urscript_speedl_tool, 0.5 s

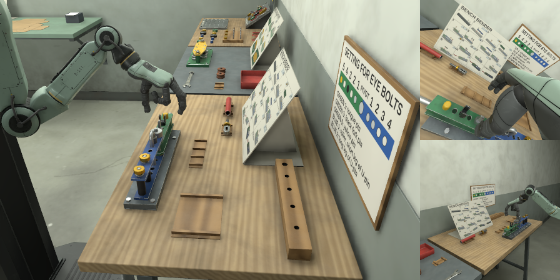R -154 463 1000, 7 100 0, 98 -7 -19, 93, tips 20 1 149, 30 112 150, 8 115 150, -13 48 79. Base. Camera 626, -1 50 86, 100 1 0

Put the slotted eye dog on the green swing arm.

speedl(in_tool([0.053, 0.063, 0.037, 0.02, -0.02, -0.04]), a=5)
rq_move(134)
set_thumb([0.000, 0.033, 0.000])
set_index([0.000, -0.036, 0.000])
set_middle([0.000, -0.035, 0.001])
set_ring([0.000, 0.000, 0.000])
set_base([0.000, 0.000, 0.000])
